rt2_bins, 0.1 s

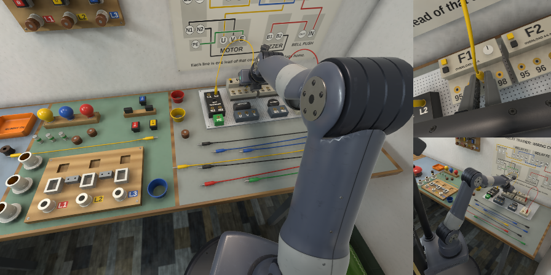R 669 240 79, 59 27 -76, 42 -91 0, 10. Base. Head 20 52. Camera 12 180 545, 58 21 -79, 34 -94 0

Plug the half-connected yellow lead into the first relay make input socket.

0 128 128 127 128 128 128 255 128 128 128 128 128
